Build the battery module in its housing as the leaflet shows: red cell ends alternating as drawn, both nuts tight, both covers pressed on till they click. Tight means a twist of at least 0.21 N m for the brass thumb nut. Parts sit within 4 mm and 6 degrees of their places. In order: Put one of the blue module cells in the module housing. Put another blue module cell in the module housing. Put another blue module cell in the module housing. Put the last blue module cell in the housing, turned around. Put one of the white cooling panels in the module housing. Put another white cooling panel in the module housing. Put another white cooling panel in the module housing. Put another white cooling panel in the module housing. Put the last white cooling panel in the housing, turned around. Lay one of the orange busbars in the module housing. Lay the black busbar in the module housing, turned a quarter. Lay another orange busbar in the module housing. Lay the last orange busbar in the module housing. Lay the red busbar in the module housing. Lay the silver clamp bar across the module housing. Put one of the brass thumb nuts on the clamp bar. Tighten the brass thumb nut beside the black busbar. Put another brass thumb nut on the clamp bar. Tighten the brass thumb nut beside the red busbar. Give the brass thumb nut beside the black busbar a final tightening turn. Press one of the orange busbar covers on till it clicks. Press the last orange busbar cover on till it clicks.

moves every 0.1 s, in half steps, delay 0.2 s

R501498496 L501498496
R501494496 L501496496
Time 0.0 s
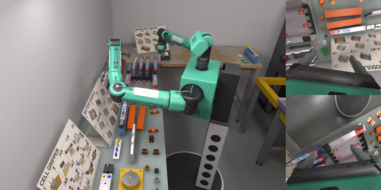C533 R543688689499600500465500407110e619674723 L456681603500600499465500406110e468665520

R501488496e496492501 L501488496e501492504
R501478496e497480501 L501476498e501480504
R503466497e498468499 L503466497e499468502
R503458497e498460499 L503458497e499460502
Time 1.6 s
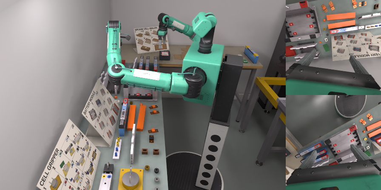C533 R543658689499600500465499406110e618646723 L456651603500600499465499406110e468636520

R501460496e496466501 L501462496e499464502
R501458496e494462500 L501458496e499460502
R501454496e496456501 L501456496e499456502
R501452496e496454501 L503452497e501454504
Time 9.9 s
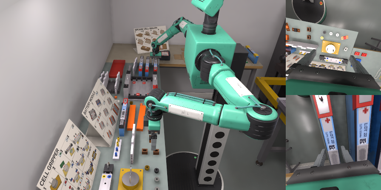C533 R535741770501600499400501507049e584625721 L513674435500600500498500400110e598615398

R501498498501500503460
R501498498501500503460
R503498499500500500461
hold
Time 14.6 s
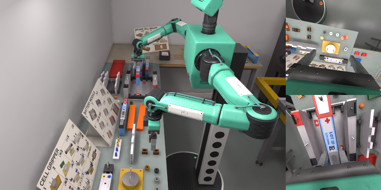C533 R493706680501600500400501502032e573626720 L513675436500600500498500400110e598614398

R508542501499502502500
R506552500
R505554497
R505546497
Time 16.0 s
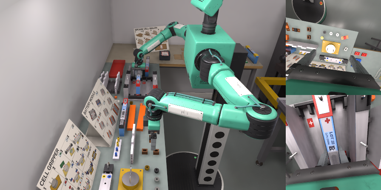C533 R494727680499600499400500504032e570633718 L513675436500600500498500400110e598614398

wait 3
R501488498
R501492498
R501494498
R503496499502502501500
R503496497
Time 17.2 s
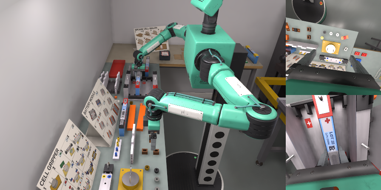C533 R493731680499600500400499504032e568635718 L513675436500600500498500400110e598614398

R503496497
R501494496
R503494497
R503494499
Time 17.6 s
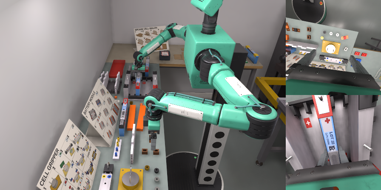C533 R493734680499600500400499505032e568636717 L513675436500600500498500400110e598614398

R503496499
R503496499
R503496497
R503494497
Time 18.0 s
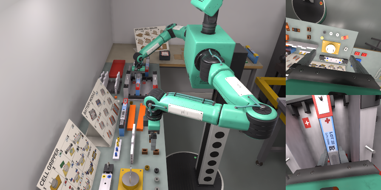C533 R493736680499600500400499505032e567637717 L513675436500600500498500400110e598614398

R503494497
R503492497
R503492497
hold
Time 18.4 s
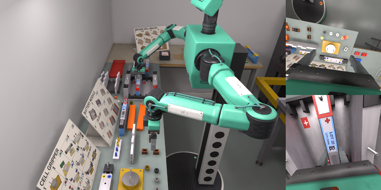C533 R493738680499600500400499505032e567638717 L513675436500600500498500400110e598614398

hold
R503486499
hold
hold
hold
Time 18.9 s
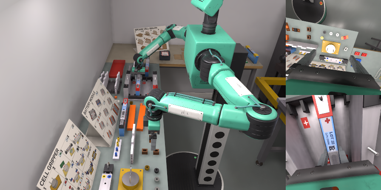C533 R493738680499600500400499505032e567638717 L513675436500600500498500400110e598615398

R503484497
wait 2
R503484499
R503498499500500500514
R501500498500500500507
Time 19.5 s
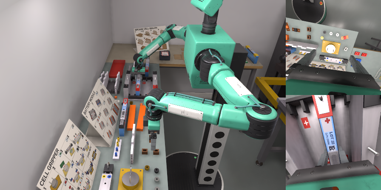C533 R494738680499600500400499505032e567638717 L513675436500600500498500400110e598614398

R505506497500500500500
hold
hold
R502500501
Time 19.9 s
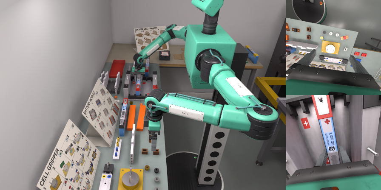C533 R494738680499600500400499505039e567638716 L514675435500600500498500400110e598614398

hold
hold
R503490499
R502464501
R498436493
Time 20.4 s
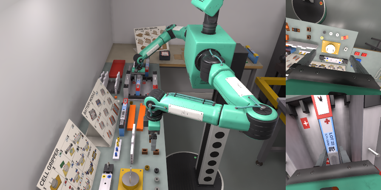C533 R494738680499600500400499505039e567638717 L513675435500600500498500400110e598614398

R492418466
R484416434500500500503
R477436404
R471462383
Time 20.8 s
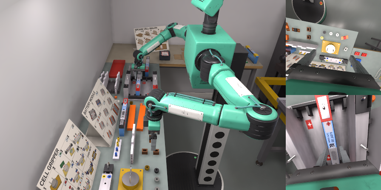C533 R492725675499600500400499505039e567635717 L513675435500600500498500400110e598614398

R469480372
R470490372e412544454
R471496377e410540447
R470498372500500500503e407542438
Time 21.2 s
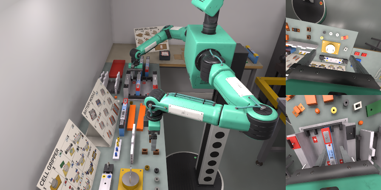C533 R487717654499600500400499504042e556640713 L513675435500600500498500400110e598614398

R470498372e407542429
R470498372
R470498372
R472498375
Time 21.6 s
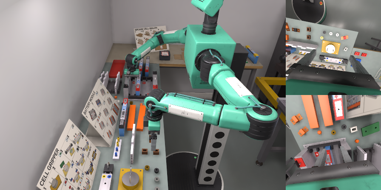C533 R480717624500600500400500505045e532651695 L513675435500600500498500400110e598615398

R472498373499498502500
R472500375499498502503
R471504379
R472508386
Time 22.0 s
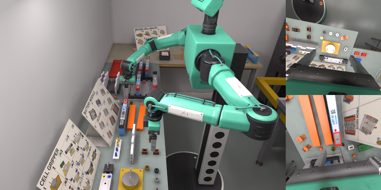C533 R475717600500600500400500504045e520656680 L513675435500600500498500400110e598615398

R479512405
R485518424499500502500
R492522455
R496520480
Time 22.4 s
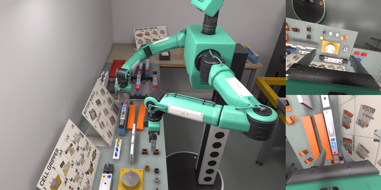C533 R468720573500600500400500504048e507661655 L513675435500600500498500400110e598615398

R499510496
hold
hold
hold
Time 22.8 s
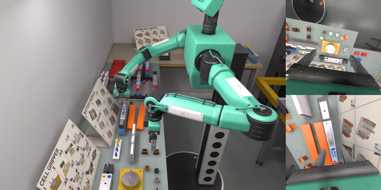C533 R467723568500600500400500504048e507662652 L513675435500600500498500400110e598615398

hold
hold
R503500505
R502500507
R502500507
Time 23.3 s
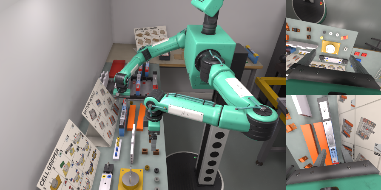C533 R467723568500600500400500504048e507662652 L513675435500600500498500400110e598615398

hold
hold
R504500501
R510516501
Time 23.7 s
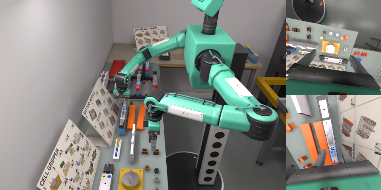C533 R467724569500600500400500504048e507662653 L513675435500600500498500400110e598615398

R514534502501500498500
R512540502
R506536502
R503534503
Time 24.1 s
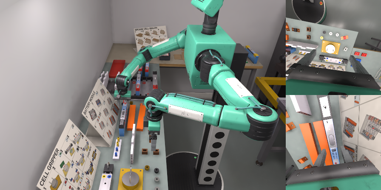C533 R469730569501600500400501504048e509665652 L513675435500600500498500400110e598615398

R501532503
R504532501
R504530501
R502524501
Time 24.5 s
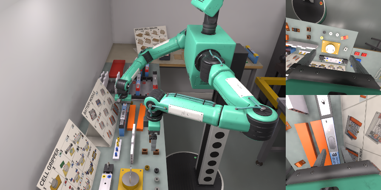C533 R469737569501600501400501504048e510668651 L513675435500600500498500400110e598615398

R501516503
hold
hold
R502498501500500500460
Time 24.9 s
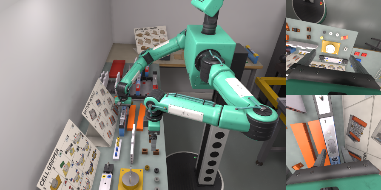C533 R469741569501600501400501504048e511669650 L513675435500600500498500400110e598615398

R502498501500500500460
R502498501499500502460
R503498503500500500490
R503498503498500499490
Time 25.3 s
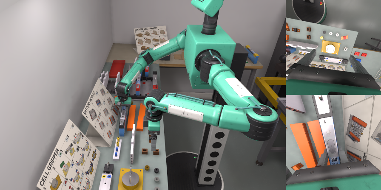C533 R469741569500600501400500504032e511669650 L513675435500600500498500400110e598615398

R504498501498500499490
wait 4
R503470503
R503438503
R497398501499500502500
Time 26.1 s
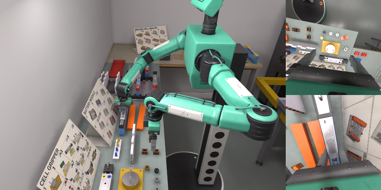C533 R469741569500600500400500505032e511669651 L513675435500600500498500400110e598615398

R499362504
R503358516
R503368530
R506392552
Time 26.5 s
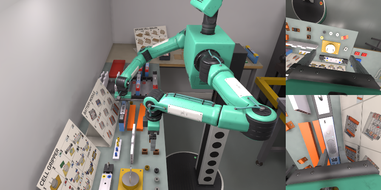C533 R469723571501600501400501505032e507660656 L513675435500600500498500400110e599615398

R504402571
R509418589
R509432600
R514452604
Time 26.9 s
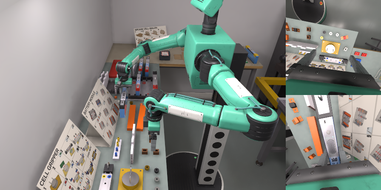C533 R471704582501600500400501504032e510652669 L513675435500600500498500400110e599615398

R513462607
R514472610
R514476612
R514480610
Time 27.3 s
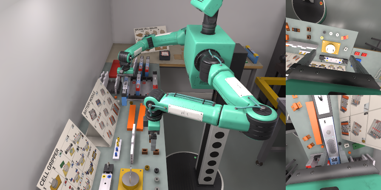C533 R473698604501600500400501503032e521647687 L513675435500600500498500400110e599615398

R516480611
R516482611
R516480611
R517482607
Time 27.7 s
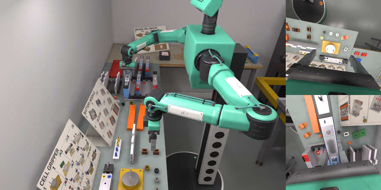C533 R476697628500600500400500503032e536642702 L513675435500600500498500400110e599615398

R517482609503502499500
R517484609
R515484608
R517490609
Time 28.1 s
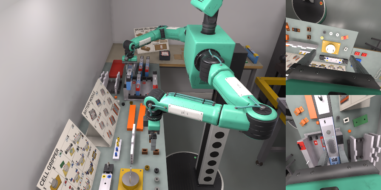C533 R478696651500600500400500503032e551636712 L513675435500600500498500400110e599615398

R518498605
R516516592
R512530571
R508544539
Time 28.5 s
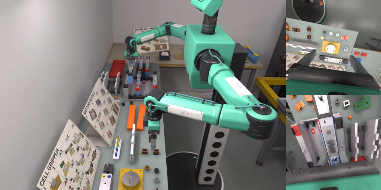C533 R481698674500600500400500503032e563631717 L513675436500600500498500400110e599615398

R506550513
R504552493
R503548492
R504548493
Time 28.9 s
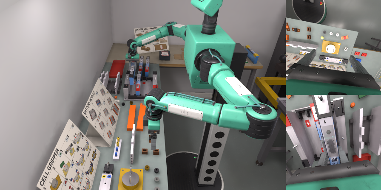C533 R482711682500600501400500504032e564634717 L513675436500600500498500400110e598615398

R506544496
R505530497
R503516497
R502498494
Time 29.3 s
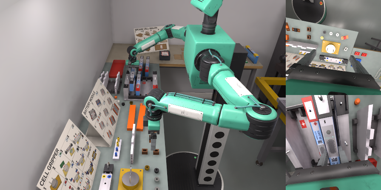C533 R482725682500600501400500504032e562639715 L513675436500600500498500400110e599615398

hold
hold
hold
hold
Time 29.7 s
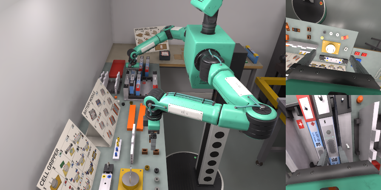C533 R481727681500600501400500504032e562640715 L513675436500600500498500400110e599615398

hold
hold
hold
R503482492
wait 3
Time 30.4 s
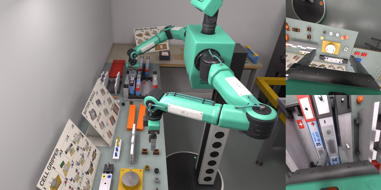C533 R482727681500600501400500504032e561640715 L513675436500600500498500400110e599615398

hold
R504488499
R505492497
R505494497499500502500
R505494497e494498498
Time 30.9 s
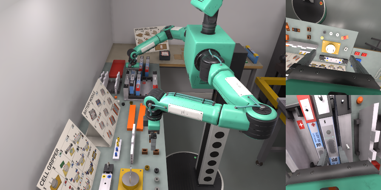C533 R482728681500600501400500504032e562640715 L513675436500600500498500400110e599615398

R504494499e494498498
R503496497500502500500e492502497
R503496497e492504497
R503494497e494502498
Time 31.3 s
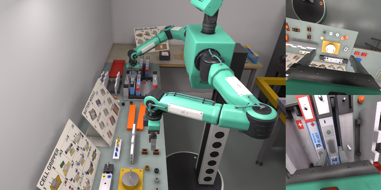C533 R482730681500600500400500504032e561640715 L513675436500600500498500400110e599615398

R503492499e495504496
R505494497e495506496
R505496497e492502497
R503496497e492502497
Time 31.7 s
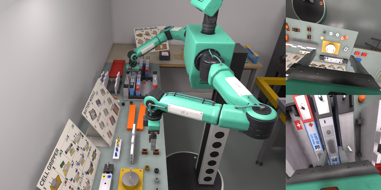C533 R482732681500600501400500505032e561641714 L513674436500600500498500400110e599614398

R503496497e492502497
R503494497e493506496
R505494497500500500500e493506496
R505494497e492502497
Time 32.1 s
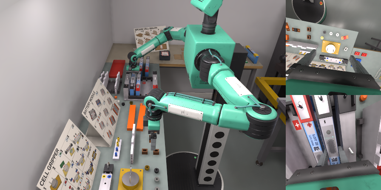C533 R482735681499600500400499505032e560642714 L513675436500600500498500400110e599615398

R504496499e492502497
R503494499e492502497
R503494497e493506496
R503496497e493506496
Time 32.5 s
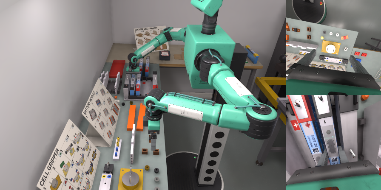C533 R482737681500600500400500505032e560643713 L513675436500600500498500400110e599615398

Re494502498
hold
hold
R503486499500500500500
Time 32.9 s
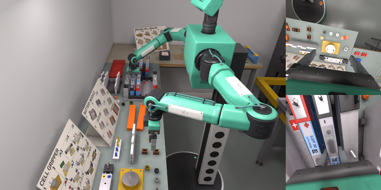C533 R482738681499600501400499505032e560644713 L513675435500600500498500400110e599614398

hold
hold
hold
hold
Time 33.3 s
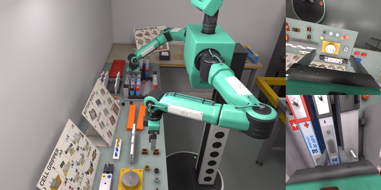C533 R482738681499600501400499505032e560643713 L513675436500600500498500400110e598614398

R503484499
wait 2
R503484497
R503498497500500500514
R503502497500500500507
R503504497
hold
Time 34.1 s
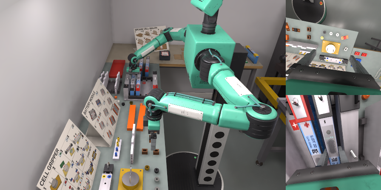C533 R482738681499600500400499505042e560644713 L513674435500600500498500400110e598614398

hold
hold
hold
hold
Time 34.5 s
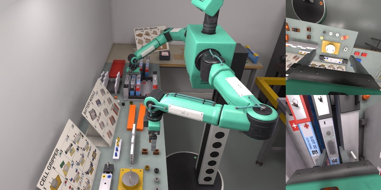C533 R482739680499600501400499505039e560644713 L513675435500600500498500400110e598614398

R504486501
R502460501
R505434510
R514414534500502500500
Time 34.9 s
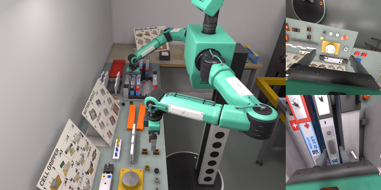C533 R482737680499600501400499505039e560643714 L513675435500600500498500400110e598614398

R527416564498502499503
R540438591
R547464608
R548482615
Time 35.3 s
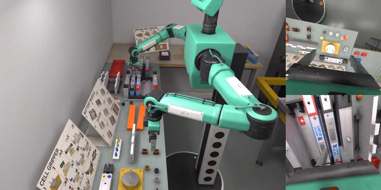C533 R486721690499600500400499505039e570632719 L513675435500600500498500400110e598614398

R547490619500502500505
R549496619
R549498619501502498500
R550498617
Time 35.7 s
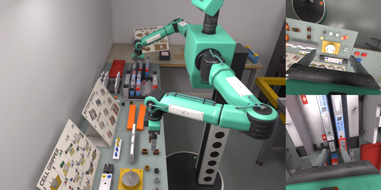C533 R494717711499600500400499506044e579626721 L513675435500600500498500400110e598614398

R550498616
R550498617
R548500615500502500503
R548502615
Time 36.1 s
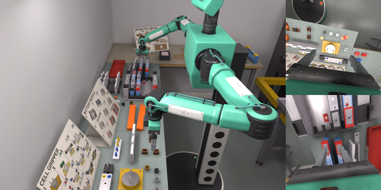C533 R504717736500600500400500506044e585621722 L513675435500600500498500400110e598614398

R544508603
R538516584
R528520562
R517520537
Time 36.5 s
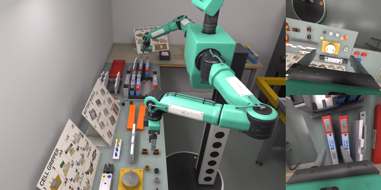C533 R514719763500600499400500507047e585623722 L513675435500600500498500400110e598614398

R509516518
R505508504
hold
hold
